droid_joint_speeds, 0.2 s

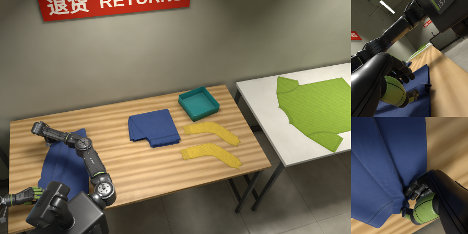R joints 86 22 -84 46 58 -93 -50, 625 -338 45, -8 -87 -49, 34 44 -83, 22, tips 15 28 124, 21 65 125, 4 65 125, -12 66 122, -28 68 109. L joints 53 34 -64 95 140 -69 -82, 337 -16 51, -36 -62 -70, 36 60 -71, 21, tips 15 -28 124, 21 -65 126, 4 -65 125, -13 -66 121, -28 -68 109. Torso joints 296. Base. Camera -587 133 1673, 39 -51 -77, -74 -67 8

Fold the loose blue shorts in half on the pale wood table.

[0.00, -0.04, 0.01, -0.05, -0.01, 0.02, -0.01, 0.76, 0.000, 0.000, 0.000, 0.000, 0.005, 0.000, 0.000, 0.005, 0.000, 0.000, 0.000, 0.000, 0.000, 0.000, 0.000, 0.00, 0.01, 0.02, -0.04, 0.01, -0.05, -0.02, 0.76, 0.000, 0.000, 0.000, 0.000, -0.006, 0.000, 0.001, -0.007, 0.000, 0.000, 0.000, 0.000, 0.000, 0.000, 0.000, 0.000, 0.000, 0.000, 0.00]
